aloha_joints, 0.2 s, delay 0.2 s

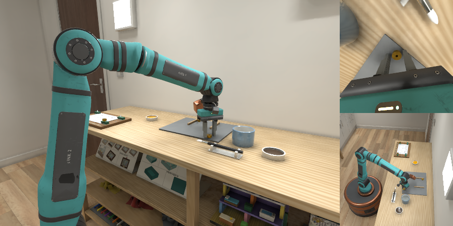R joints 3 6 103 0 71 -73, 701 -39 867, -1 0 -100, -94 35 1, 35. Base. Camera 36 -621 1180, 58 78 -23, 80 -60 -2
[0.060, 0.102, 1.796, -0.003, 1.246, -1.278, 0.31, 0.000, 0.000, 0.000]

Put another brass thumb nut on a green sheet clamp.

[0.060, 0.099, 1.802, -0.002, 1.235, -1.278, 0.00, 0.000, 0.000, 0.000]
